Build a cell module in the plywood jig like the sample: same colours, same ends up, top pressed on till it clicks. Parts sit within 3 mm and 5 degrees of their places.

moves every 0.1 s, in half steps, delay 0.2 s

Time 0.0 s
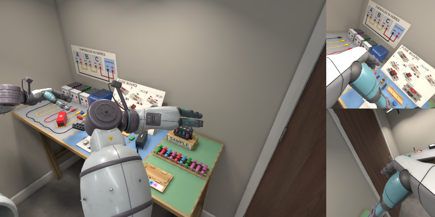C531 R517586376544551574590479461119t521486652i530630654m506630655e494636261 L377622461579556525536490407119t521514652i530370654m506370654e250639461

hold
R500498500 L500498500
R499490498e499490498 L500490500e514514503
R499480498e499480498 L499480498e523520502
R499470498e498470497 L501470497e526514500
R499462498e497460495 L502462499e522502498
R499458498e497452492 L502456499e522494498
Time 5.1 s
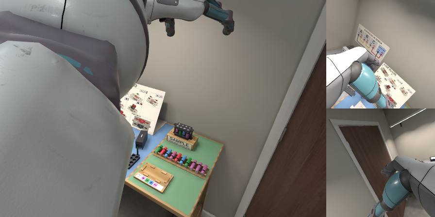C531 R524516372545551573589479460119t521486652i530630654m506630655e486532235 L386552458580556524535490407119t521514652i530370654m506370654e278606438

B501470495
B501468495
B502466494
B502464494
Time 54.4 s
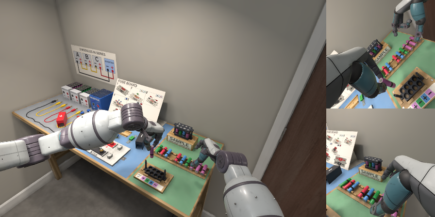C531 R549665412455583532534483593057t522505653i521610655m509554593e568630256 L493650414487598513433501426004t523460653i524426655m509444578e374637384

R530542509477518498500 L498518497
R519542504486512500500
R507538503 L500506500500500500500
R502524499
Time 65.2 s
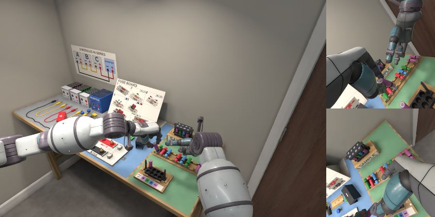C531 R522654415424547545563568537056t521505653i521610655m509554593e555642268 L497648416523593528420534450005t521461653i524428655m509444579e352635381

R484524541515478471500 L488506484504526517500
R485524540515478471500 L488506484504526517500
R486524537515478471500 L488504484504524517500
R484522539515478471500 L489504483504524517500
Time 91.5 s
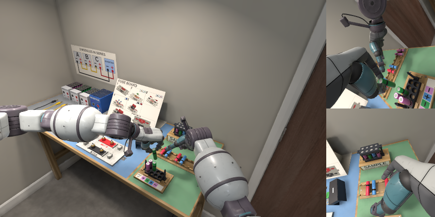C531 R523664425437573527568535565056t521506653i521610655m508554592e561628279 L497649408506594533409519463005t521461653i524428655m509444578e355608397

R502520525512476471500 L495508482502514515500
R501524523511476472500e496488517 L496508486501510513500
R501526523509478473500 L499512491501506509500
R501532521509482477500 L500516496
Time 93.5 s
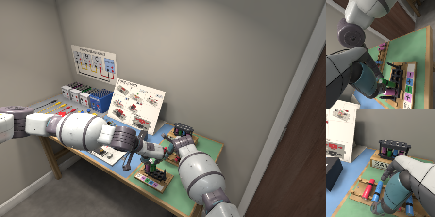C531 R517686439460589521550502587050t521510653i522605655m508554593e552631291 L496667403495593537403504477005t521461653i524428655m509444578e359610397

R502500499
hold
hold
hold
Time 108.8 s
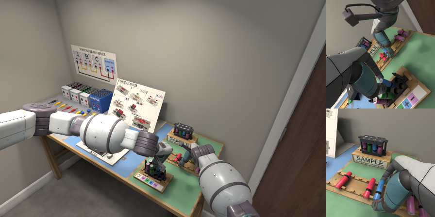C531 R537687427460589521550502587038t522517653i522598655m509555580e564624279 L504672406482597518433502425005t522461653i524428655m509444579e382608399

hold
hold
hold
hold
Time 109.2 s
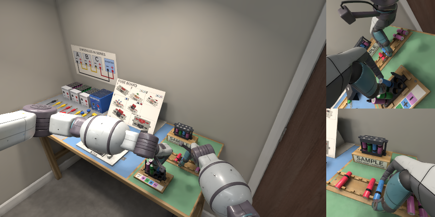C531 R537687427460589521550502587039t521517653i522598655m509556578e564624279 L504673406482597518434502425005t522461653i524429655m509444579e382609399

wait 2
R500496500 Lt501489497i502511497
R507482496 Lt500495499i501505499
R513462491 Lt500501500i500500499
R519436485504496500500 Li500500499
R515422479510490501500 Li500499500
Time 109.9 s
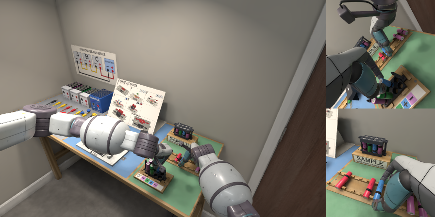C531 R538685426460589521550502586039t522517653i522598655m509556578e565623278 L504673406482597518434502425006t522462653i524428655m509444579e382609399

R498430478519484500500e530476457 Lt501501500
R477450479526476500500 Li500498500
R465466482529472501500 Lt500505500i499494500m500500501
R464472485530472502500 L498498501t500509500i498489500m500502505
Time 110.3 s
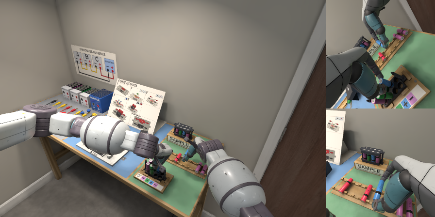C531 R539671423459587527543493590039t521517653i522598655m509556578e570619270 L504673406482597518433502425008t522464653i524426655m509444579e382609399

R461474487532474501500 L498482501t500511500i498487500m500504507
R460476485532474501500 L499464503t500509500i499490500m500501506
R461476484529474501500 L496446509495502496500m500500503e486470511
R468476487527476502500e499510484 L490438518490502495500t500502500m499499507
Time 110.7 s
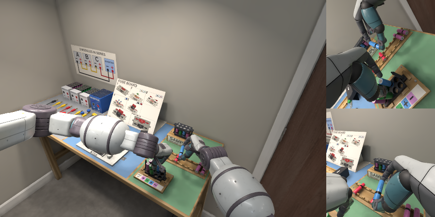C531 R532665420454581535527476593039t521517653i522598655m509556578e572619265 L503672406482597518434502425020t522471653i523417655m509446583e382609399

R466478488527476502500e476554482 L479438537481504493500t500499500
R464478488527474502500e457588480 L468448554472506489500t500498500
R463478486529472501500 L461454565467506486500
R464474488529472501500 L460452571466506484500m500500501
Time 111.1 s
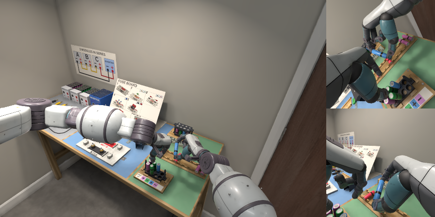C531 R524659418447574542511457590039t521517653i522598655m509556578e572622261 L502660410485598512432499426027t522476653i523411655m508446591e377602401

R464474488532474501500 L460452571466506484500
R464474488532474501500 L460452571464506485500
R464478488529474501500 L461454570464508485500
R467476490527474502500 L465452568466508484500
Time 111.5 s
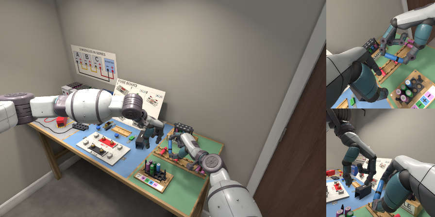C531 R515653415438563546493437577039t521517653i522598655m509556578e557644259 L493649424497599487428489432025t522474653i523411655m508446592e359596402

R473484491522478500500 L487456546469506484500
R480490494515484502500 L521458515473504487500e522494505
R489494498510492501500 L552466481480504491500e541496509
R496496498 L567478460e548498508
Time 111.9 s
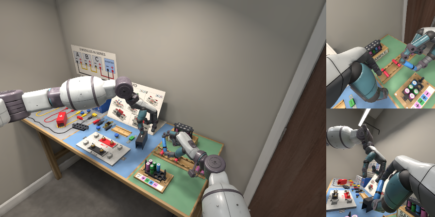C531 R509648413430555546481425563039t521517653i522598655m509556578e549651262 L488640434506593464423481440025t522474653i523411655m508446592e358595402

R501500497500498500500 L559494455e542502506
L544492465
L523494480
hold
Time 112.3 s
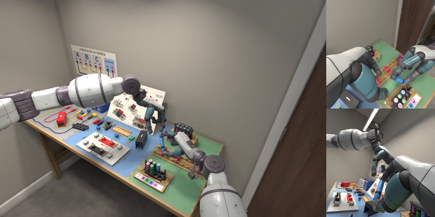C531 R508648412429554546480423560039t521517653i522598655m509556578e548652263 L500636428507591458421479442025t522474653i523411655m508446592e365595403

hold
hold
Rt502513499i500488499 L502502496i500502500
L507510486t500496500i500505500
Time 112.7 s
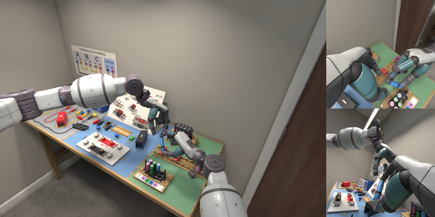C531 R508648412429554545480423560039t521517653i522598655m509556578e548652263 L502635425507591459421480442025t522474653i523411655m508446592e367595403

L512520474i500506500
L512526471t499495500i500507500
L510526475501500502500t500496500i501507500
L505516485t500496500i501507500
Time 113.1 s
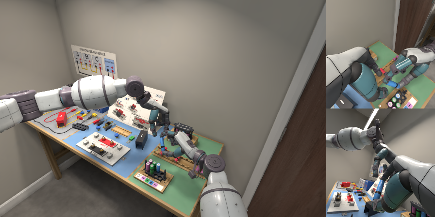C531 R508648412429554545480423560039t522517653i521598655m509556578e548652263 L504637423507591459421480442021t522471653i523415655m508446592e368596403

Lt500496500i501507500
L500500500t500496500i501506500
Lt500496500i501506500
Lt500496500i500501499
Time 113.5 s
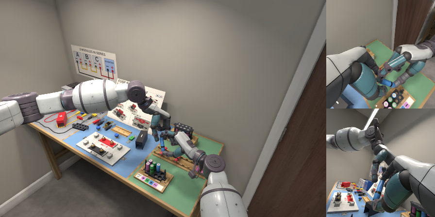C531 R508648412429554545480423560039t522517653i521598655m509556578e548652263 L505641419507591459421479442012t522467653i524423655m508446593e368598402

Lt500496500
Lt500495500
Lt500495500
Rt500512499i502488499 Lt500499500
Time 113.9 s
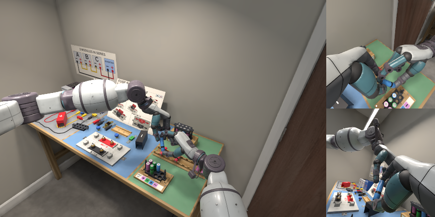C531 R508647412429554545480423560039t523517653i521598655m509556578e548652263 L505641419507591459421479442006t522462653i524425655m508446593e368598402

Lt500496499i501505499m500500499
Lt500492497i501510497m500500496
Lt501489497i502512497
Lm500500496
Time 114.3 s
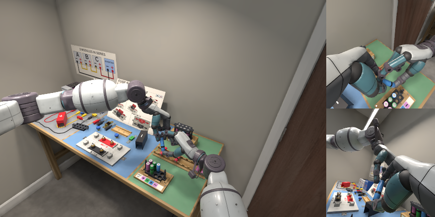C531 R508648412429554545480423560039t522517653i521598655m509556578e548652263 L505641419507591459421479442005t522460653i524424655m508446593e368598402

Lt501489497m501500496
Rt500509499i501491499 Lm501500496
R500502500t500503500i500497500 L499500498m500500496
R499502498t500499500i500501500 Lm500500496
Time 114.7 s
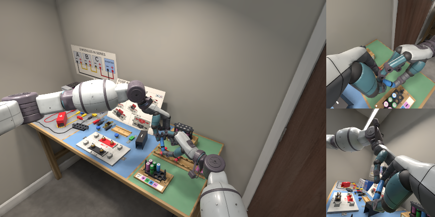C531 R508647412429554545480423560039t522517653i522598655m509556578e548652263 L505641419507591459421479442003t522460653i524426655m508446588e368598402

R499502498 L501502497
R499502498t500499500i500501500 L501502497m500500496
R499502498t500499500 L500502496
R498502497t500497500i500503500
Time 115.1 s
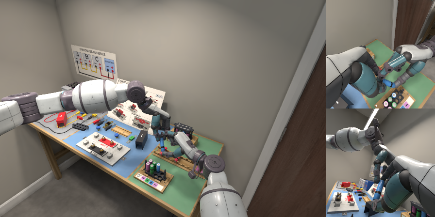C531 R508648412429554545480423560041t522516654i521599655m509556578e548652263 L505641419507591459422480441003t522459653i524426655m509446583e368598402

R500502496t499493500i500507500m500499504 Lm500499498
R502500496t499490500i500509500m500500507 L499500498
R513492491t499492500i500508500m500500507
R527482483t500496500m500500508e523484483 L498502501
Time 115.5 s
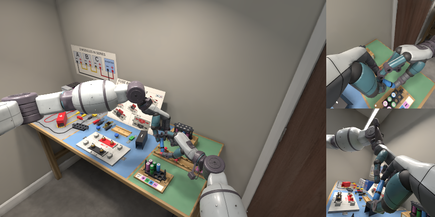C531 R507648411429554545480423560046t522513654i521602655m509555579e548652262 L505641419507591459421480442003t521459653i525426655m509445580e368598402

R548472474496504500500m500500507 L492508505
R563470469491508501500m500499506 L482514509500502500500
R564488478484514501500 L479518501508506502500
R557512492477520501500 L485514491517510501500
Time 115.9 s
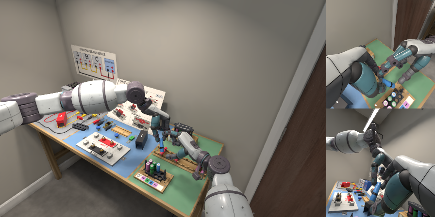C531 R513645408429554545481424561057t522505654i521610655m509555589e552649259 L504642419507591459421480442004t521459653i525426655m509445579e367598402

R550526504474524500500m500500501 L493512478523514502500
R550530504471526499500 L497508473527514504500
R548532505471526499500e550438478 L501508468529516505500
R551530505471526499500e551430484 L500506467528516503500
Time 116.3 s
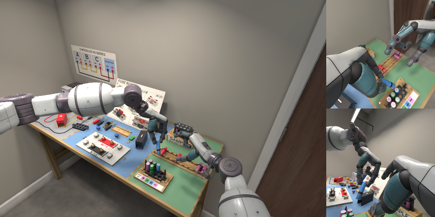C531 R526647406436562545491435576057t522505654i521610655m509554593e563640251 L501645417503595470417485446004t521459653i525426655m509445579e364598402

R549530506471526499500e550426492 L500508467528518503500t503489497
R546530506471526499500e548422498 L500510467528518503500
R546530506473526498500e543420504 L501508468528516503500
R549528506473526498500 L498508468528516503500
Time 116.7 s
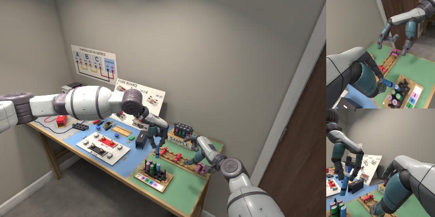C531 R537654407444571542507453588057t522505654i521610655m508554593e573625249 L501647411498600491412494453004t522459653i525426655m509445579e363598402

R551530505471526499500 L498510468528516503500
R549532506471526499500 L500512467529518505500e504498502
R550532508471526499500 L501510468528518503500e507498503
R550528508471526499500 L499508469528516503500e506498501
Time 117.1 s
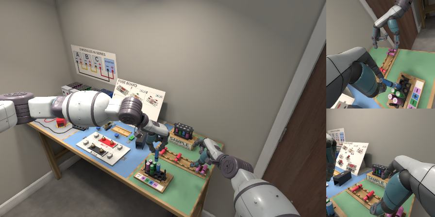C531 R546660408450578538521469593057t522505654i521610655m508554593e577615251 L500649407496599509408500462004t522459653i525426655m509445579e363597402

R550530508471526499500 L498510471524514504500
R548530508471526499500 L498508475521512503500
R541538509474524500500 L499516484514508503500
R533546507478520500500 L499522491507504500500
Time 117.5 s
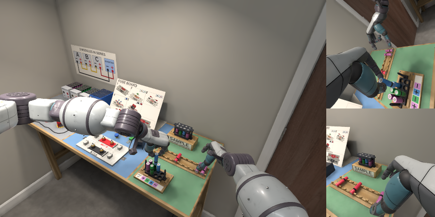C531 R558668409457586529540490591057t522505654i521610655m508554593e578610257 L500651401496595531403504474004t522459653i525426655m509445579e365598402

R521546503487512499500 L499516498503502501500
R508536502493504497500
R502520499
hold
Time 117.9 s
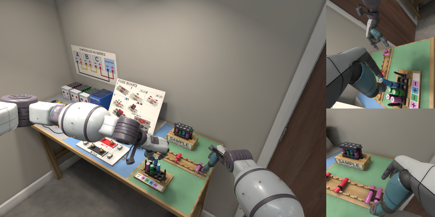C531 R564676410460589522550501586057t522505654i521610655m508554593e577611261 L500654399496593536403504477004t522459653i525426655m509445579e365599401

hold
hold
R491512508 L502518499
R479522516t500503500i500497500 L506536498502500499500
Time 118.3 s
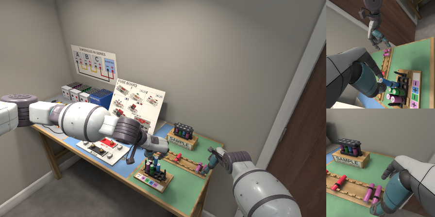C531 R564678410460589522550501586057t522505654i521610655m508554593e576612261 L500654399496593536403504477004t522459653i525426655m509445579e365599401

R469536522501500502500 L503552498
R470536524t499503500e486518526 L501554502
R476534518t499500500i500500499 L500548500
R481526512t500504500i501496500m500500498 L501540497e500514496
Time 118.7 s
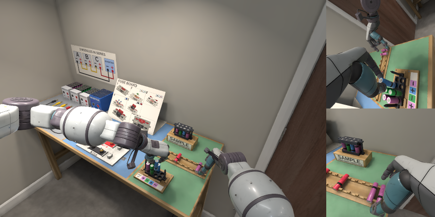C531 R560683413460589522550501586053t522507654i521608655m508554593e574615266 L501661399496593537403505477004t522459653i525426655m509445579e365605400

R492516503t500501500i500499500m500501500 L500522500
Rt500502500i500497500m500501500
Ri500501500m500500501
Ri500501500
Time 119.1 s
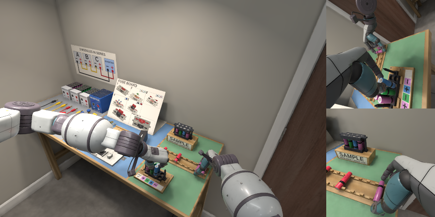C531 R557688415460589522550501586050t521510654i522605655m508555592e572617267 L501668399496593537403505477004t522459653i525426655m509445579e366607399

Ri500498500
Rt500503500i500495500 L499500498499500498500
Rt500504500 L499502498
R500500500i500495500 L499504498
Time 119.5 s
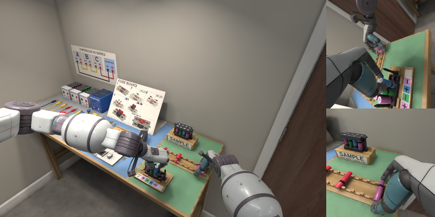C531 R557688415460589522550501586048t521510654i522603655m509554593e572617267 L501668399496593537403505477004t522459653i525426655m509445579e365607399

Rt500504500i500495500 L500508500
Ri500495500 L500510500
Rt500504500i500495500 L500510500
Rt500501500i500498500
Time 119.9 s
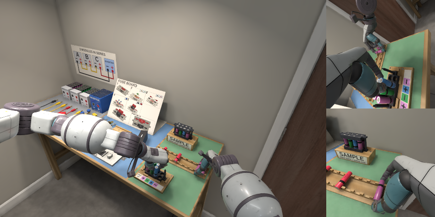C531 R557688415460589522550501586042t521514654i522598655m509554593e572617267 L501669399497593536403506477004t522459653i525426655m509445579e365607399

Rt500506499i500494499m500500498
Rt501510499i501490499m500499496
Rt500512499i501489499
Rt501513499i502488499m500500496
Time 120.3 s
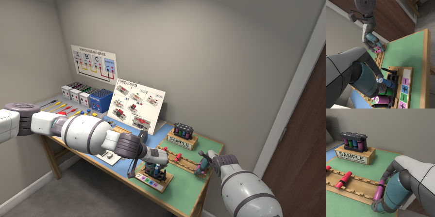C531 R557688415460589522550501586040t521515653i521596655m509554592e572617267 L501670399497593537403506477004t522459653i525426655m509445579e365608399

Ri501487499m500500496 L500504500
Rm500500496 L500510500
Rm500500496 L499512498
L499510498
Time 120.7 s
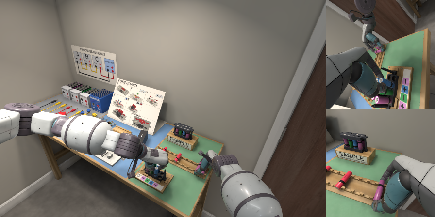C531 R557688415460589522550501586039t522515653i521596655m509554586e572617267 L501671399497593537403506477004t522459653i525426655m509445579e365608399

Rt500513499m500500496
hold
Ri502488498m500500497
Rm500501498
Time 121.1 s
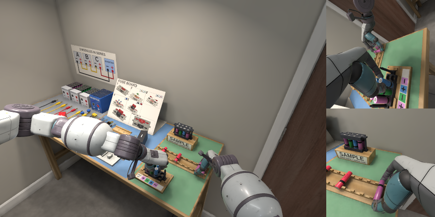C531 R557688415460589522550501586039t521515653i521596655m509554582e572617267 L501672399497593537403506477003t521459653i524426655m509445579e365609398

L500500500
Rm500502498
Lt504490497i501511496
hold
L500500500
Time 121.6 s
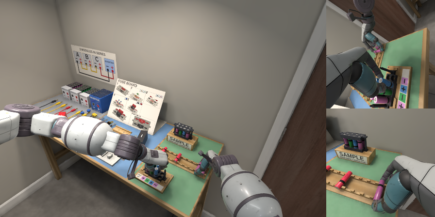C531 R557688415460589522550501586040t521515653i522595654m509556579e572617267 L501672399497593537403506477004t521459653i524426655m509445579e365609398

hold
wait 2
R502496499 Li501509497
R507482496 Lt502495499i501504499
R513464491 Lt500501500i500501500
